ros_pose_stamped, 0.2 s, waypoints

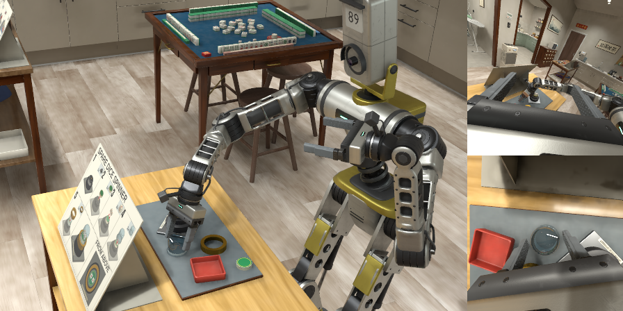R 607 -138 48, 33 5 -94, 14 -99 0, 68. L 399 171 467, 44 -90 -7, -89 -44 13, 110. Base. Camera 1347 1124 1155, -52 -70 -49, -81 58 3
right_pose: {position: {x: 0.6073, y: -0.1384, z: 0.0478}, orientation: {x: -0.983, y: -0.069, z: -0.171, w: 0.014}}
right_gripper: {position: 0.0681}
left_pose: {position: {x: 0.3994, y: 0.1714, z: 0.4667}, orientation: {x: 0.645, y: -0.345, z: 0.553, w: 0.400}}
left_gripper: {position: 0.1100}
base: {forward: 0.0000, left: 0.0000, turn_left: 0.000}

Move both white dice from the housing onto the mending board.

right_pose: {position: {x: 0.6043, y: -0.1435, z: 0.0775}, orientation: {x: -0.982, y: -0.084, z: -0.170, w: 0.016}}
left_pose: {position: {x: 0.3992, y: 0.1715, z: 0.4668}, orientation: {x: 0.645, y: -0.345, z: 0.553, w: 0.399}}
base: {forward: -0.0002, left: 0.0000, turn_left: 0.000}
